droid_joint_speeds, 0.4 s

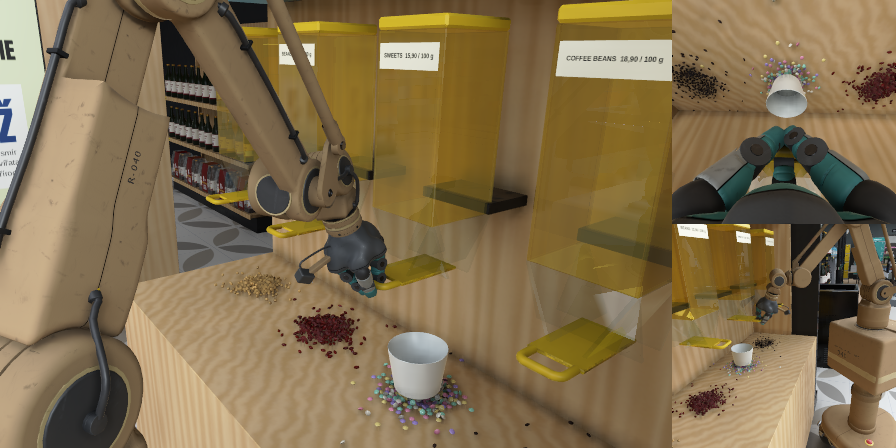R joints 17 26 137 -13 70 -30, 551 -211 991, 25 -31 -92, 94 28 17, 3, tips 0 -9 119, 8 5 119, -15 9 123. Torso joints 115. Camera -282 -274 1361, 94 13 -30, 15 -99 1

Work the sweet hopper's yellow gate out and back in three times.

[-0.02, -0.11, -0.07, -0.01, 0.00, 0.02, 0.95, 0.000, -0.012, 0.000, 0.005, 0.003, 0.003, -0.010, 0.005, -0.008, 0.000]
